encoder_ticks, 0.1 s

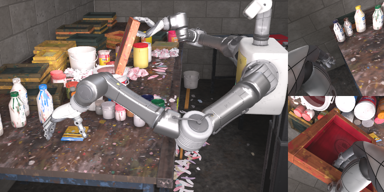R joints 58 71 -36 140 27 -72 -102, 638 -230 462, 89 12 44, 42 19 -89, 21, tips 15 30 134, 25 67 135, 7 68 135, -11 68 131. L joints 52 60 -20 78 67 -75 24, 769 470 200, 3 -25 -97, -100 -5 -2, 104, tips 9 10 133, 25 -112 135, 7 -113 135, -11 -113 131. Torso joints 740. Camera 367 1480 761, 12 -92 -37, -99 -13 -1
2706,2852,1639,3640,2360,1224,886,21,15,30,134,25,67,135,7,68,135,-11,68,131,2635,2727,1824,2940,2814,1189,2316,104,9,10,133,25,-112,135,7,-113,135,-11,-113,131,740

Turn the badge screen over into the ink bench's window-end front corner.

2805,2835,1613,3628,2515,1132,884,6,19,68,117,22,47,128,6,59,132,-11,62,129,2634,2729,1821,2941,2817,1193,2316,104,9,10,133,25,-112,135,7,-113,135,-11,-113,131,741
